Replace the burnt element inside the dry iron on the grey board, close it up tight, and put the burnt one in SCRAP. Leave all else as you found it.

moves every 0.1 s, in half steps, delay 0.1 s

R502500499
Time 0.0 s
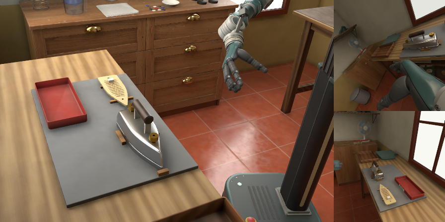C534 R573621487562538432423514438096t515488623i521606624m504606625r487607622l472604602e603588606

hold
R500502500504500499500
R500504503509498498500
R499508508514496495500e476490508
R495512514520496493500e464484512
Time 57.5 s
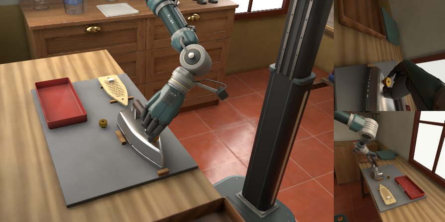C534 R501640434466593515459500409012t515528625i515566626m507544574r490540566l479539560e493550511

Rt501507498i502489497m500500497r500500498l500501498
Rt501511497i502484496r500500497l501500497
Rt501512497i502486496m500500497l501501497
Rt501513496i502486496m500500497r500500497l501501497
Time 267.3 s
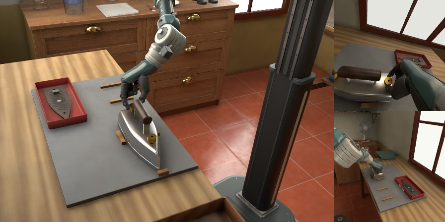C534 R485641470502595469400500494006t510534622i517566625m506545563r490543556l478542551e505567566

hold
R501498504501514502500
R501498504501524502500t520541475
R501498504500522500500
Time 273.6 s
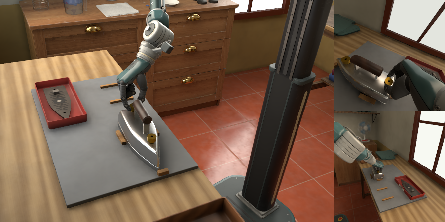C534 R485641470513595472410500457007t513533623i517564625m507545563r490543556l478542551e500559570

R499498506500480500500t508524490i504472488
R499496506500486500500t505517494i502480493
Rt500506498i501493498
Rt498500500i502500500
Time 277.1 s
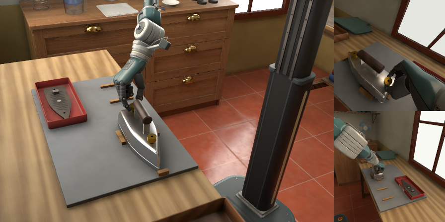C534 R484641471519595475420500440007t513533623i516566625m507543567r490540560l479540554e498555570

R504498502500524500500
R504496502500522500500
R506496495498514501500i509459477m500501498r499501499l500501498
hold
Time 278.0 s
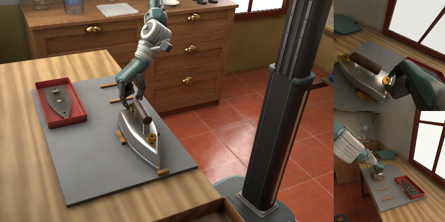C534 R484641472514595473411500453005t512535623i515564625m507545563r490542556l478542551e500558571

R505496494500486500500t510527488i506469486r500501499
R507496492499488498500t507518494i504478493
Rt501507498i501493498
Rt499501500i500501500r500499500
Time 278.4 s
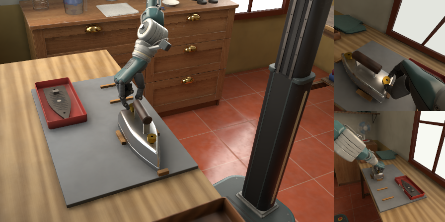C534 R483641472516595474416500446007t514533623i516564625m507545562r490543555l478542551e499556571

Rt499500499
Rt500500499i500501499
Rt501499499i500501499
Rt501494500i500505500m500499502r500500502l500499501
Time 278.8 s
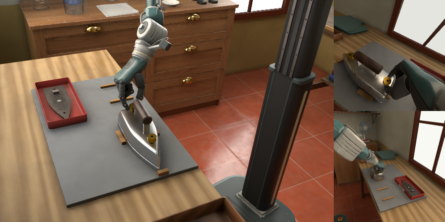C534 R484641471517595474416500446011t511531623i515568625m507545562r490542556l478542551e499556571

Rt503489501i500508501m500498506r500499504l500499503
R503500500t504490502m500498507r500498507l501497504
Rt502495501i500502500m500499507l501499505
Ri500498500m500500506r500500504
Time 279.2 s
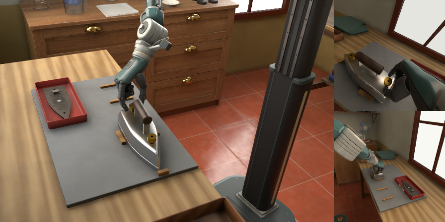C534 R484641471517595474416500446024t515521624i515575625m507543569r490540561l479539554e499556571

R503498500501496502500t500501500i500497500r500500503l500500502
R502498499501492502500l500500502e490486497
R502496499500490500500r500500502
R502498499500490500500m500500501l500500502
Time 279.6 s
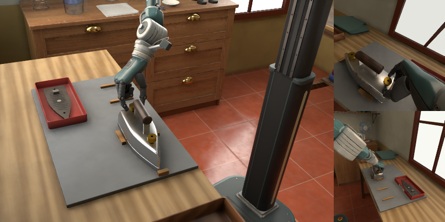C534 R484640471517595475418500443022t515521624i515573625m507543573r490540565l479539558e498554570

hold
hold
hold
hold
R503498500500498500500
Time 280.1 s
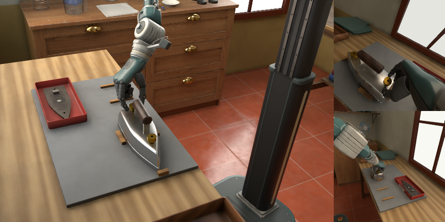C534 R484640471518595475420500440022t515521624i515572625m507543574r490541566l478539559e497554570

hold
hold
hold
R502502499
R502502499500498500500t500503500i500497500
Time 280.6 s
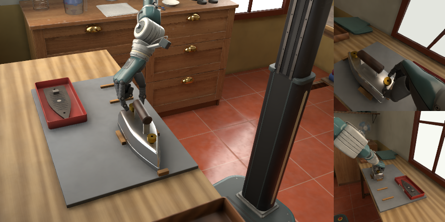C534 R484640471519595475421500439022t515521624i515572625m507543574r490541566l478539559e497554570

Rt500508500i500491500
R502500499500498500500t500512500i501488500
Rt500511500i501488500
R504500499t501502499i501495498
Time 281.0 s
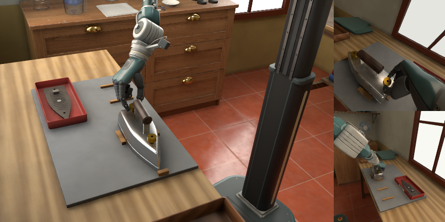C534 R483641471519595476422500438011t515529625i515565627m507543574r490541566l478539559e497553570

Rt502518493i503480492m500501498r500500498l501500499
Rt504534484i507465482m500500497r500500497l501500497
Rt506540479i509459477m500500497
Rm500500497r500500497l501500497
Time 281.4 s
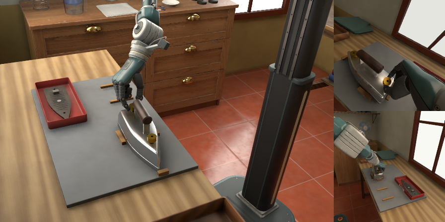C534 R483641471519595476421500438008t515531623i515564625m507543572r490540563l479539557e497553570

Rt506540479i509458476m500500497r500500497
Rt505539480m500500497l500500498
Rm500500497r500500497l500500498
hold
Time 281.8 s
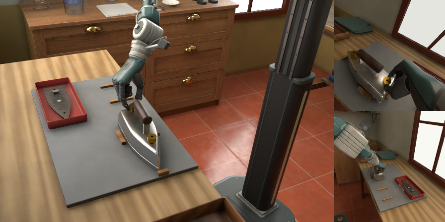C534 R483641472519595476421500438007t514532623i515564625m507544568r491540560l479539554e497553570

R508498497500508500500t506538480m500500497r500501497l500501498
R508498497500518500500
R508498497498524501500m500500497
R508498497498524501500t508538480m500501498r499501499l500501499
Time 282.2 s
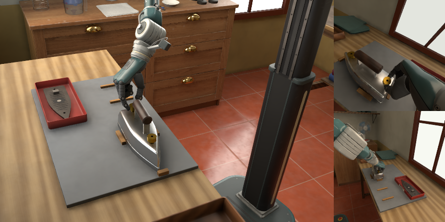C534 R484641472516595474415500447006t512533623i515564625m507544565r491541557l479540552e499556571

hold
R505498496499506498500
Rm500501499r500501499l500501499
R505498496500500500500
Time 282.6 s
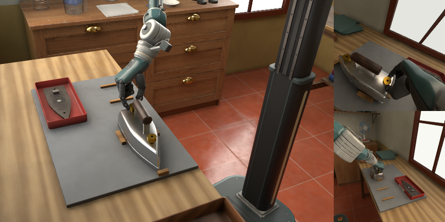C534 R484641472515595473412500453007t511534623i515564625m507545563r490542556l478542551e500558571

hold
R505498496500502500500
R505498496500512500500t511537481
R505498496500520500500
R505496496498516501500
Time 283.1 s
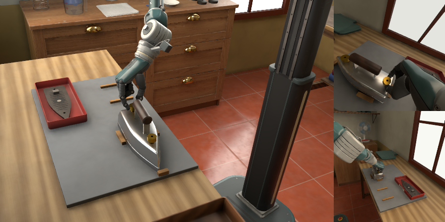C534 R484641472513595472409500459006t511534623i515564625m507546562r490543556l478542551e501559570

hold
Rt513537480
hold
R504498495500502500500
R506498495500512500500
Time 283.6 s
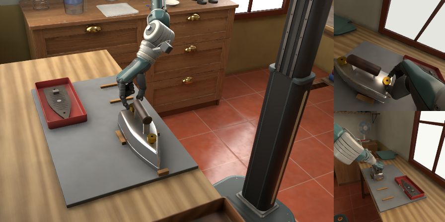C534 R484641472511595472408500462006t511534622i516564625m507546562r490543556l478542551e502560570

R506496495500522500500
R506498495499518498500
hold
Rt515536480i509458476
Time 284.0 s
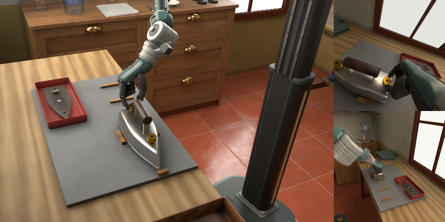C534 R484641472509595471404500472005t510535622i516564625m507546562r490543556l478542551e503562570

hold
R505498494498502501500t516538478i510457474
R505496494498512501500t516539477i511455473e500504493
R505496494500522500500t516540476
R505498494500518500500
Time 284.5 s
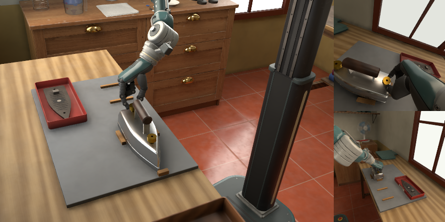C534 R484641472507595470403500476005t510535622i515564625m507546562r490543556l478542551e503563568

Rt517540476
hold
hold
R502498493500486500500
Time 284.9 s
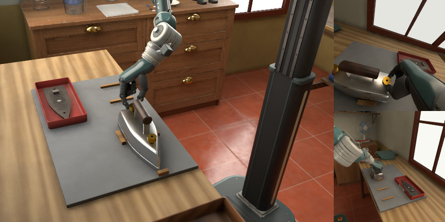C534 R484641472505595470402500481005t510535622i515564625m507546562r490543556l478542551e504564568

R502496493500474500500t515531485i508464482
R502496493497474500500t505511497i502487496
R504496492497480500500t499500500i500501500
Rt498500499i500502500
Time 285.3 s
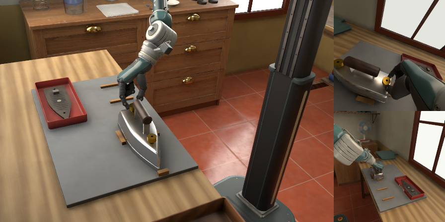C534 R484641472511595471406500465008t510533623i515565625m507545562r490543556l478542551e502561570

R504498495500496500500t499500499i500502500
Rt500499500i500501500
Rt502494500i500504500m500499502r500499501l500499501
Rt505488501i500508500m500498506r500497503
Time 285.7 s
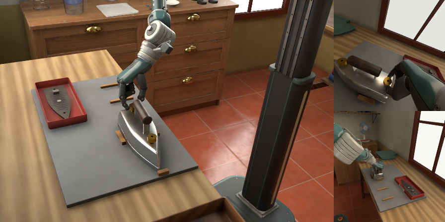C534 R484641471511595471407500463012t508530622i515568625m507545563r490542556l478542551e502560570

Rt507488502i500506500m499498507r500498506l501498505
Rt505494502i500502500m499499507l500499503
Rt502499501i500498500m500500506r500500503l501499506
Rr500500502
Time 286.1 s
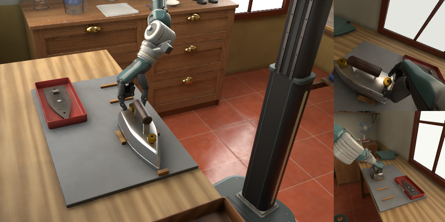C534 R484641471511595471407500464024t515520624i515573625m506543572r490540562l478540555e502560570

Rt500501500i500499500m500500502r500500502l501499504
Rr500500502
Rr500500502
Rr500500502
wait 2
R504488499
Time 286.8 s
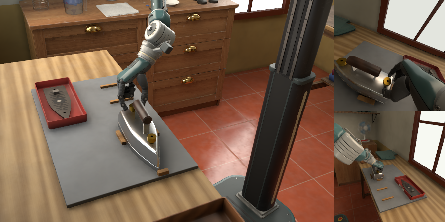C534 R484641471511595471407500464022t515521624i515572625m506543574r490540566l479539559e502560570

R504476499
R503458498501500502500m500501501
R504446492504498502500
R512440476509494506500e477478482
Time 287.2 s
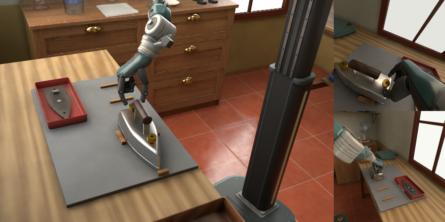C534 R484633471511595472407500463023t515521624i515573625m506544574r490540566l479539559e500558571

R520446456518490511500
R531462430530486517500
R538480410538482522500
R543492396543478525500
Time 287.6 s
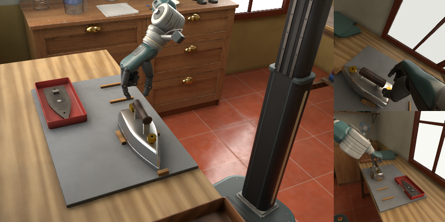C534 R489625458502600491411497454023t515521624i515573625m506544574r490540566l479539559e495560554

R546500394546476526500e500518334
R545506400543478525500e512508337
R539512412538482524500e525504355
R531520435529486519500
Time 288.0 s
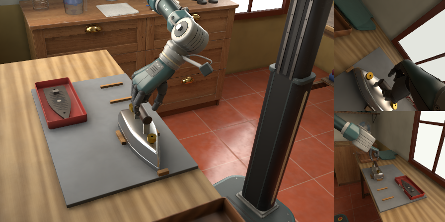C534 R496626441485597517419498442023t515521624i515573625m506544574r490540566l479539559e496562529

R522524456519490513500
R512526479510494507500
R506522491
R503514498
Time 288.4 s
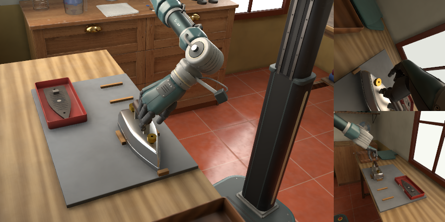C534 R499631433476593528423499436023t515521624i515573625m506544574r490540566l479539559e503564511

R503504500500500500500
R503500500
hold
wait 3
R503506500500504500500t500503500i500498500
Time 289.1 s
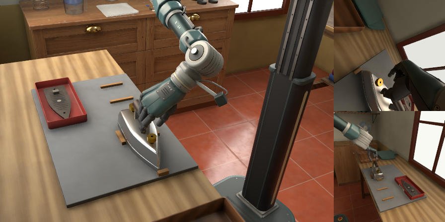C534 R499632433476593528423500436023t515521624i515573625m506544574r490540566l479539559e503565511

R504512499500510500500t501509499i501491499m500500498r500501499l500500499
R506522498500518500500t500503500i500497500m500500499r500501500l500501500
R508528497500522500500t500498500i500501500m500500501l500500501
R507530500500516500500m500500501r500500501l500500501
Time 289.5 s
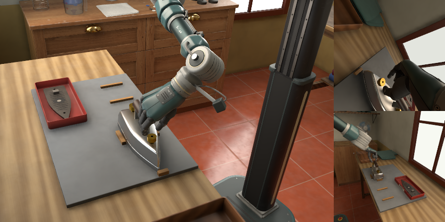C534 R500636433480593531416500445016t515525624i515569625m506544574r490541566l479539560e507567508

R506524501500510500500
R503516500
R503510498
R502506499
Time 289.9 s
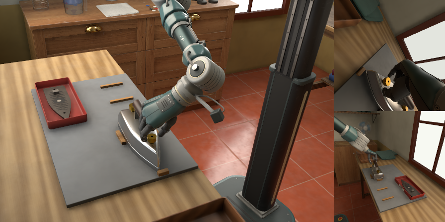C534 R500640433481593532414500449020t515522624i515571625m506544574r490541566l479539560e509569507

R503502500
hold
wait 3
R503500500t500503500i500498500
Rt500508500i500493500
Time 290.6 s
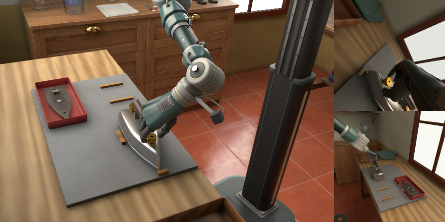C534 R500641433481593532414500449020t515523624i515570625m506544574r490541566l479539560e509569507

Rt500512500i500489500
R503498500t500511500i500489500
Rt501505498i501493497m500500499r500500499l500500499
Rt502518492i504479491m500500497r500500497l500500497
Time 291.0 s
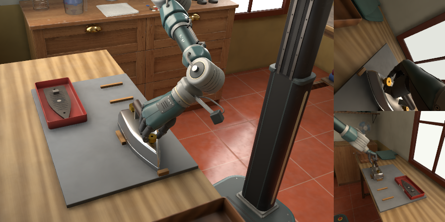C534 R500640433481593532414500449009t515531625i515566626m506544574r490541566l479539560e509569507

Rt504531485i507467483l501500497
Rt504532485i507466483m500500497r500500497
Rt503533485i507464483m500500497r500500497l501501497
Rm500500497
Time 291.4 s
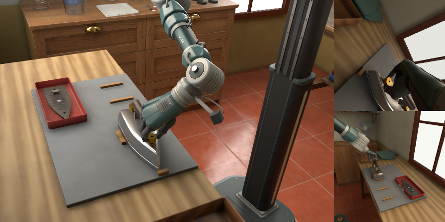C534 R500641433481593532414500449007t516532623i515565625m507544570r490540562l479539556e509569507

Rm500500497r500500497l500500498
Rt503533484i507464482m500500497r500500497l500500498
R503498500500502500500
R503498500500510500500m500500497r500501497l500501498
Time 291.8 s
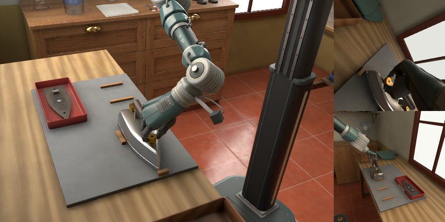C534 R500641433481593532414500450007t516532623i515565625m507544566r490540559l479540553e509569507

R504498499501518502500
R503498498501522502500e512498476
R502498499500522500500m500501498r499501499l500501499
R503498500500522500500
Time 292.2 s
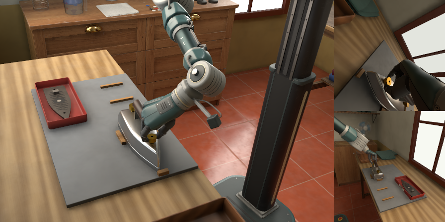C534 R500641433485593534408499462007t514532623i516565625m507544564r490541557l479541552e512570504

R503498500500522500500
hold
R504498502502506499500
Rt509533484r500501499
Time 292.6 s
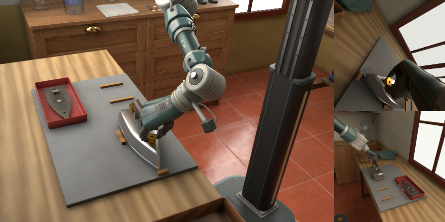C534 R500641433489593535404499471008t512532623i516564625m507545563r490542556l478542551e514570502

hold
R504496502500502500500t509536482i507462480
R504498502500512500500t509538480i507460478
R503498500500522500500t509539479
R503498500502518499500t510539479
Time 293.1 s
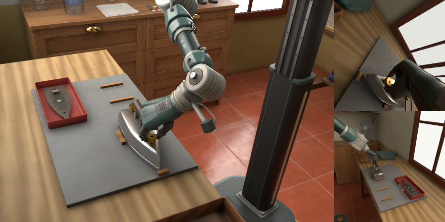C534 R500641433490593536403499476007t512532623i516564625m507545563r490543556l478542551e515571500

hold
hold
R505496504500486500500
R505496504500472500500t512537481i506463481
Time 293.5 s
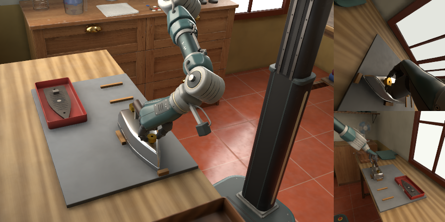C534 R500641433492593536402499481007t511532623i517564625m507545563r490543556l478542551e516571499

R505496504502470499500t512530486i505470486l500500499
R505498504502478499500t507520493i502479493
R506498501500488500500t501507498i501493498l500500501
Rt497500500i501500500l500500501
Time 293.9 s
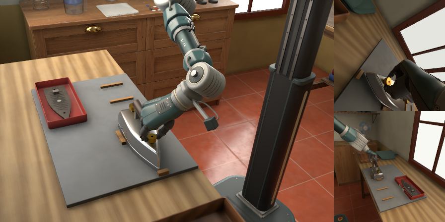C534 R500641433486593534407500462008t515532624i515565625m507545563r490543556l478542550e512570504

R504498502t498499500i502500500
Rt499498500i501500500
Rt499498499i500500499
Rt500493500i500504500m500500502r500499502l501500501
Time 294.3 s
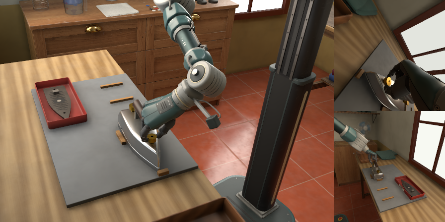C534 R500641433485593534408499461012t513530624i517568626m507545563r490543556l478542551e512570504

Rt501491501i499508500m500499505
Rt502493501i499508500m500498507r500498506l501498504
Ri499503500m500499507r500499504l501497504
Ri499498500m499500506l500498505
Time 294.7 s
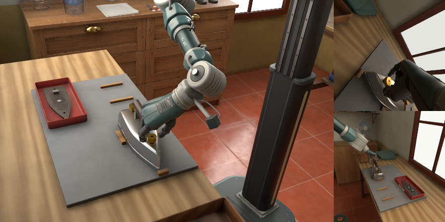C534 R500641433485593534408499462023t514522624i515576625m507543569r490541560l478540554e512570504

R502498499500496500500t501500500i500496500r500500502l500500504
R502498499500490500500m500500502r500500502
R503498500500488500500m500500501r500500502l501500502
R503498500500488500500m500500501r500500502
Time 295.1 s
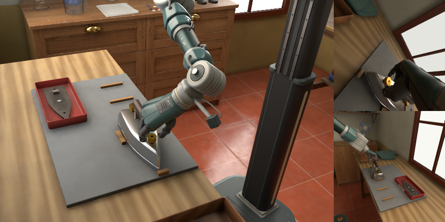C534 R500640433484593534409500458022t515521624i515573625m506543573r490541563l478539559e511570505

Rr500500502
Rr500500502
hold
hold
hold
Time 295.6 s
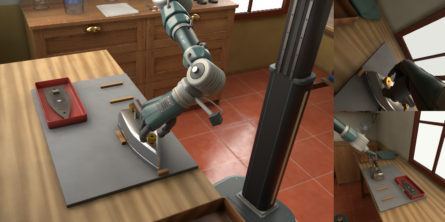C534 R500640433483593533411500454022t515521624i515572625m506543574r490541566l479539560e510570506

R503500500500494500500e493492500
R501500502500488500500t500502500i499498500
R501500502t500508500i499492500
Rt500511500i500489500
Rt500511500i501488500
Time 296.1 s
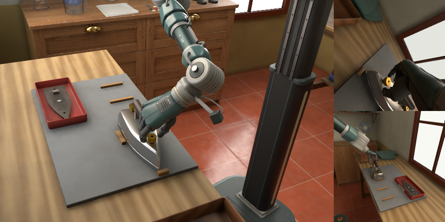C534 R500640433481593532414500449015t515526624i515568625m506543574r490541566l479539560e509569507

Rt501502499i501496499
Rt502516494i503481493m500500498r500500498l500500498
Rt504532485i506466483m500500497r500500497
Rt505539479i508460477m500500497l501500497
